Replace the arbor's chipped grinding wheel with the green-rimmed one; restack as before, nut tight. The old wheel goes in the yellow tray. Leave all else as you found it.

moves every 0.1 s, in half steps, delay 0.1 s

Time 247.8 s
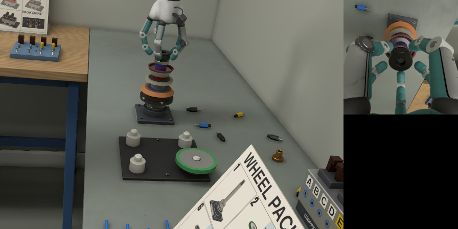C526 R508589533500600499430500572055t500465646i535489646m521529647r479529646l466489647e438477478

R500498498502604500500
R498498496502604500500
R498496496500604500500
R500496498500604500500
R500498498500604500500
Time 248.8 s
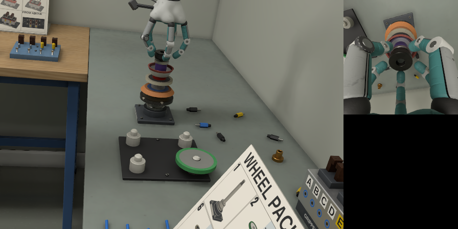C526 R508589534500600500590500544055t500465646i535489646m521529647r479529646l466489647e438477478

R500496496500604500500
R500498496500604500500
R498498498500604500500
R498498498500604500500
R500498498500604500500
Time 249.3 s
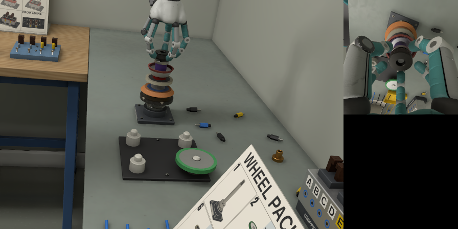C526 R508589534500600500580500440055t500465646i535489646m521529647r479529646l466489647e438477478

R500498496500604500500
R498498496500604500500
R498498496500604498500
R500498498500604498500
R500496498500604500500t500502500i498501500m498497500r501498500l503501500
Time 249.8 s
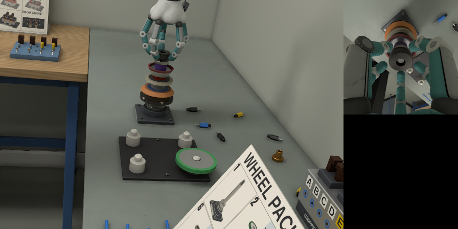C526 R508589534500600500493500400055t500465646i535489646m521529647r479529646l466489647e438477478

R498498498502604500500t500506500i494502500m496494500r503495500l506502500
R498498496500590500500t500509500i491503500m495492500r505492500l509503500
R498498496500552500500t500511500i490503500m494491500r506491500l510503500
R500498498i489504500m497495500r507491500
Rt500502499i498501499m497497498r502498499l503501499
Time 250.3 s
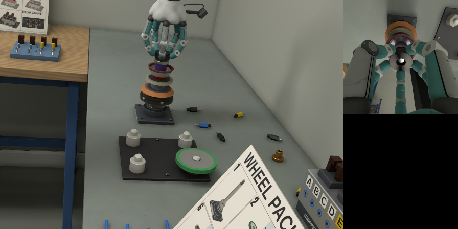C526 R508589534500600500436500423040t500472648i527491647m517523648r484523647l474492647e438476478

Rt500513493i483505490m487483489r511485490l518505490
R498500496500486500500t500523486i470510479m479472478r519474479l531509479
R500498496500448500500t500529482i464512473m476468472r522469473l536511473
R500496496500412500500t500528483i464511475l535512474
R500496496500398500500i465509476m478468474r524471475
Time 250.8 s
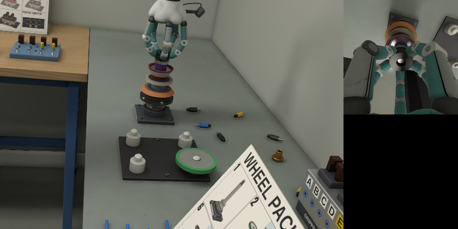C526 R508589534500600500458500409036t500474646i525493646m515522646r483520646l476491646e438477478

R500496496500396500500t500527484r524472475l534513475
R500496496502396500500
R500496496502396500500
R500496498500398500500
R500496498500398500500
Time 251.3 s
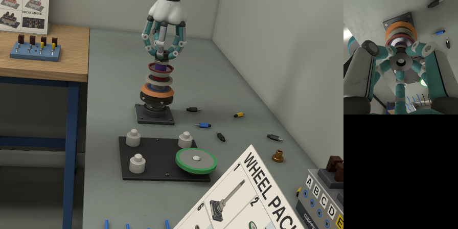C526 R508589534500600500561500421036t500474646i525493646m515522646r484520646l476492646e438477478

R500496498500396500500
R500496498500396500500i464508476r525472475l534513475
R500496498502396500500
R500496498502396500500
R500496498500396500500
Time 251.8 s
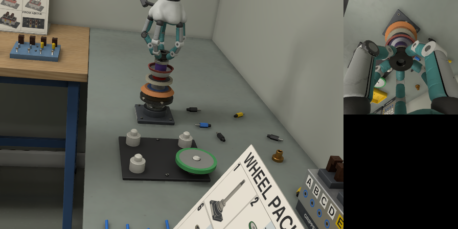C526 R508589533500600500600500507036t500474646i525492646m516521646r484521646l476492646e438476478

R500496498500396500500
R500496498500398500500
R500496498500398500500
R498496498500396500500
R498496498500396500500
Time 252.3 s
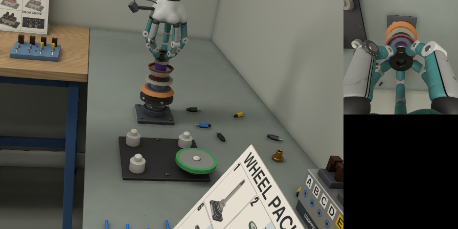C526 R508589533500600500549500587036t500474646i525492646m516521646r484521646l476492646e438476478

R498496498500396500500
R498496498500396500500
R498496498500398500500
R498496498500398500500
R498496498500396500500
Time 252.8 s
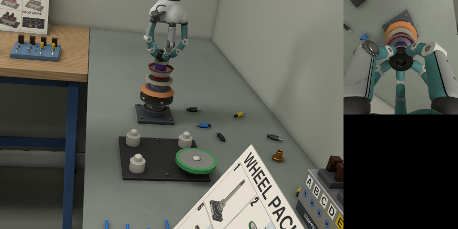C526 R508589533500600500455500589036t500474646i525492646m516521646r484521646l476492646e438476478

R498496498500396500500i464507476r525473475l534513475
R498496498500396500500
R498496498500396500500
R498496496500398500500
R498496496500398500500
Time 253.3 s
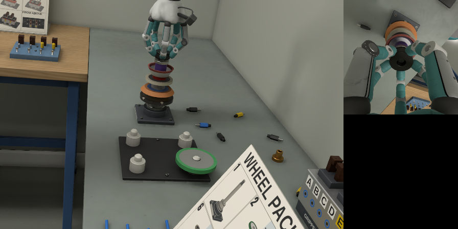C526 R508589534500600500401500511036t500474646i525492646m517521646r485521646l476493646e437476478

R498496496500400500500
R498496496500432500500
R498494496500474500500
R500492496
R500492496500500500500
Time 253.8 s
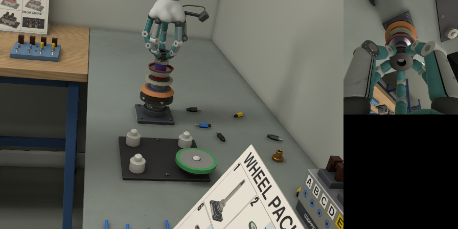C526 R508589534500600500407500462036t500474646i525492646m517521646r485521646l476493646e437476478

R500492496i464509475m475470474l534511476
hold
hold
hold
R498480498
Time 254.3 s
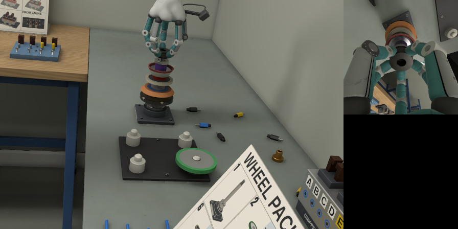C526 R508588534500600500407500462036t500474646i525492646m517521646r485521646l476493646e437476478

R498466502
R495468518
R492484538
R489510561
R484536575
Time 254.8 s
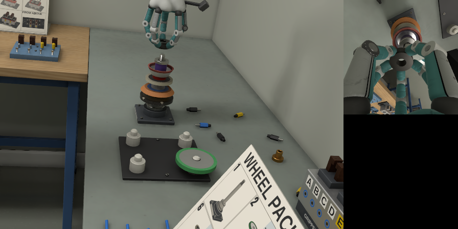C526 R506584542500600499407500462036t500474646i526492646m517521646r485521646l476493646e436478482

R484558577
R486570573
R487582563
R489588554
R492596542
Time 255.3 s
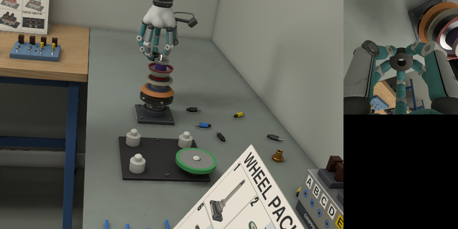C526 R503605562500600499407499462036t500474646i526492646m517521646r485521646l476493646e440496495

R492598534
R495594520
R497584512
R498562504
R498540500
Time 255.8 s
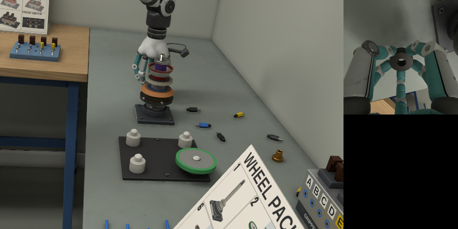C526 R502628568500600499407499462036t500474646i526492646m517521646r485521646l476493646e443512502

R498516498
hold
Ri464509475m474470474r523472475l534510477
hold
R500498496
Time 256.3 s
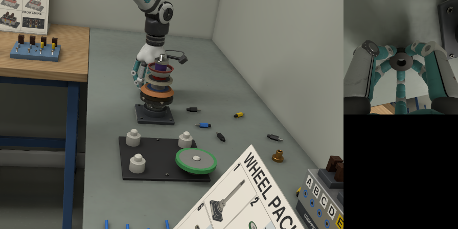C526 R501632568500600499407500462036t500474646i526492646m516521646r485521646l476492646e443516502

R500502498502500500500
R500508500
R500510500
R500510500
R500508500
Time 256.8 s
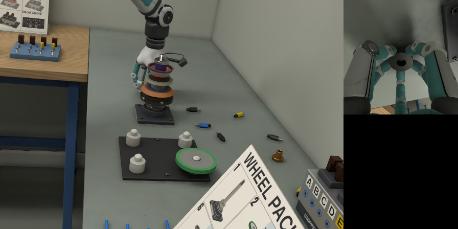C526 R502635568500600500407500462036t500474646i526492646m516521646r485521646l476492646e444519503

R498510498
hold
hold
R500500498t501521488i471507483m480476482r519478482l526509484
Rt500507497i489502496m493491496r507492496l510503496
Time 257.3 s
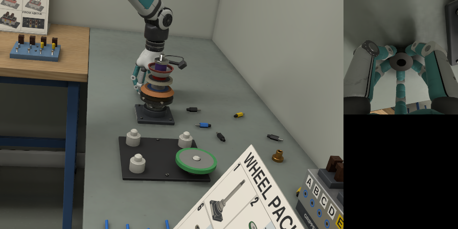C526 R502636568500600500407500462037t500474646i526492646m516522646r485521646l476492646e444520503

R498498496t500499500i500500501m500500501r500500501l500500501
Ri500499500m500500499r500501500l499500500
Ri500500499m500500499r500500499l500500499
R500500498t500500499i500500499m500500499r500500499l500500499
Rt500498499i502499499m501502499r499502499l498499499
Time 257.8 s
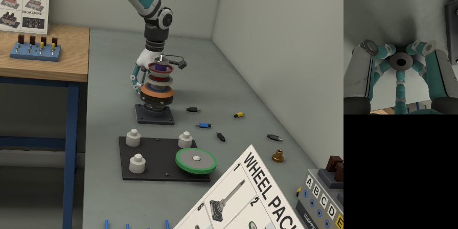C526 R502636569500600500407500462041t500472646i528492646m518523647r483523646l474491646e444520503

Rt500493500i506498500m504505500r497506500l493498500
Rt500491500i509496500m505508500r495508500l490497500
Ri506498500m503505500r496506500l493498500
Rt500497500r498503500l496499500
hold
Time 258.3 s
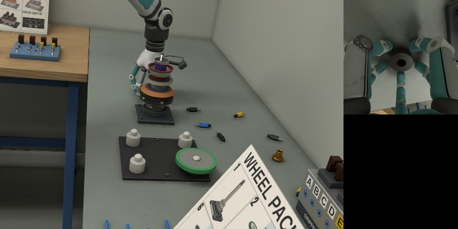C526 R502636569500600500407500462058t500463646i536489646m522530646r478530646l465489646e444520503

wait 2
R498478496500504500500
R498458496500510500500t500497500i503499500m502503500r498502500l497499500
R498438496500528500500t500494500i506498500m504505500r496505500l494498500
R500428494500548500500t500491500i509497500m505508500r494508500l491497500
R500426492500558500500t500490500i510496500m506509500r493509500l490497500
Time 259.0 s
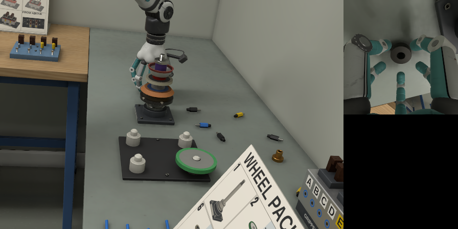C526 R502626568500600500403500477067t500458646i539488646m524533646r476533646l461487646e442511501

R500432492500562500500t500489500i511496500m507509500r493509500l489496500
R501436490500564502500t500492500m505507500r495507500l491497500
R501440488500564502500
R503442488500564500500
R501446484500564500500m501501500
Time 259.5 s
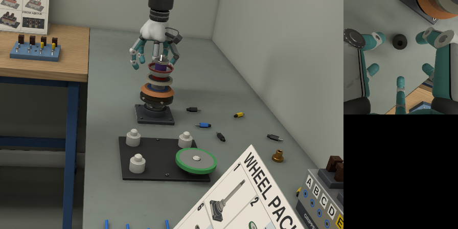C526 R502609566500600501407500537092t500446646i551483646m532544646r468544646l448483646e440499498

R501448482500564500500
R503448480500564502500
R503450476500566502500
R503452472498566500500
R504454468498564500500
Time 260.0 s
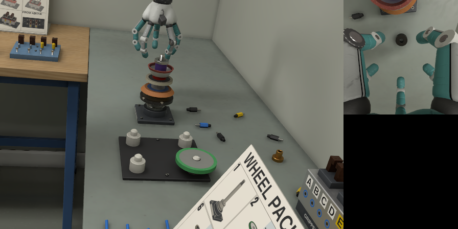C526 R503597562500600501441499581093t500445646i552483646m532544646r468544646l448483646e439492494

R506458464500564500500
R506462458500564500500
R507466452500564502500
R509472446500564502500
R509480438500564500500
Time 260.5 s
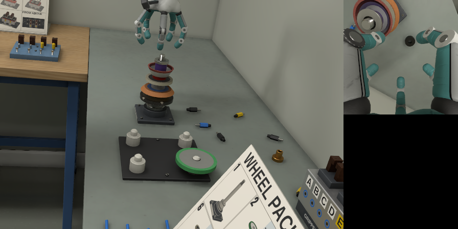C526 R505585551500600500505500600093t500445646i552483646m532544646r468544646l448483646e437481485

R510492432500562500500
R512502431500556500500
R509508442500540500500
R506508460500524500500
R501504480498512500500
